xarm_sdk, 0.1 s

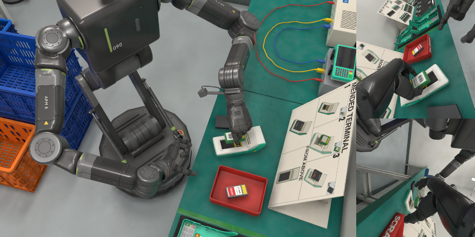R 483 -50 72, 37 73 -58, -89 46 1, 90, tips 15 -6 124, 24 100 125, 6 99 125, -10 40 66, -21 39 59. L 510 132 74, 7 8 -99, -87 49 -2, 20, tips 15 -23 124, 15 -70 125, 6 -45 63, -10 -42 56, -22 -42 51. Base. Camera 896 -366 1140, -45 30 -84, 61 79 -4
right.set_servo_cartesian([482.7, -50.2, 72.3, 179.0, 54.4, -118.0])
right.set_gripper_position(801)
right.move_thumb(15.3, -5.9, 124.1)
right.move_index(23.8, 99.6, 125.2)
right.move_middle(5.8, 99.4, 125.1)
right.move_ring(-9.9, 40.4, 65.8)
right.move_little(-21.3, 39.3, 59.4)
left.set_servo_cartesian([509.6, 131.9, 74.3, -178.7, 5.8, -119.5])
left.set_gripper_position(175)
left.move_thumb(15.3, -22.8, 124.0)
left.move_index(15.1, -70.5, 125.3)
left.move_middle(6.4, -44.6, 63.1)
left.move_ring(-10.0, -42.2, 55.9)
left.move_little(-22.0, -42.2, 50.8)
base.move(0.0, 0.0, 0.0)

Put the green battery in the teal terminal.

right.set_servo_cartesian([482.7, -50.1, 72.4, 179.1, 54.4, -118.0])
right.set_gripper_position(807)
right.move_thumb(15.4, -6.0, 124.1)
right.move_index(23.0, 100.0, 125.2)
right.move_middle(5.7, 99.5, 125.1)
right.move_ring(-10.0, 41.2, 65.7)
right.move_little(-21.0, 39.4, 59.4)
left.set_servo_cartesian([509.3, 124.9, 65.9, -178.8, 5.8, -119.3])
left.set_gripper_position(40)
left.move_thumb(16.2, -35.4, 121.5)
left.move_index(17.3, -57.2, 122.4)
left.move_middle(6.4, -44.2, 63.1)
left.move_ring(-10.2, -42.4, 55.8)
left.move_little(-21.5, -41.7, 51.0)
base.move(-0.1, 0.1, 0.0)
